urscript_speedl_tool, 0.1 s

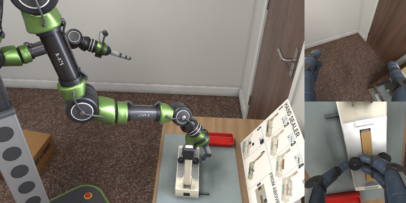R 141 923 845, -1 100 0, -98 -1 20, 22, tips 0 -21 145, 12 18 146, -12 19 146. L -197 709 1350, 52 57 63, 77 0 -63, 126, tips 0 75 145, 12 -74 147, -12 -74 147. Base. Camera 1010, -2 60 80, 100 3 0

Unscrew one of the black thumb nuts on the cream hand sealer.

speedl(in_tool([0.000, 0.000, 0.000, -0.03, 0.01, 2.12]), a=5) # right
rq_move(207) # right
set_thumb([0.000, 0.000, 0.000]) # right
set_index([0.000, 0.000, 0.000]) # right
set_middle([0.000, 0.000, 0.000]) # right
speedl(in_tool([0.000, 0.000, 0.000, 0.00, 0.00, 0.00]), a=5) # left
rq_move(0) # left
set_thumb([0.000, 0.000, 0.000]) # left
set_index([0.000, 0.000, 0.000]) # left
set_middle([0.000, 0.000, 0.000]) # left
set_base([0.000, 0.000, 0.00])
